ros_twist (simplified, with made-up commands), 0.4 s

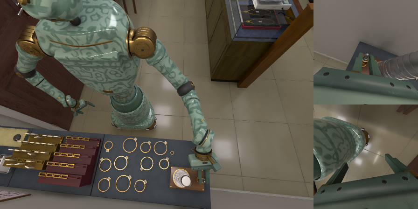R 126 -320 546, -10 23 -97, 48 -84 -25, 110. L 584 515 951, 77 12 -63, 15 -99 0, 19. Base. Camera 539 338 1650, -40 -6 -92, -6 100 -4

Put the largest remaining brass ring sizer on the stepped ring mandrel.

right_twist: {linear: {x: 0.000, y: 0.000, z: 0.000}, angular: {x: 0.00, y: 0.00, z: 0.00}}
right_gripper: {position: 0.110}
left_twist: {linear: {x: -0.001, y: 0.001, z: -0.010}, angular: {x: 0.00, y: 0.00, z: 0.00}}
left_gripper: {position: 0.013}
cmd_vel: {linear: {x: 0.000, y: 0.000}, angular: {z: 0.000}}
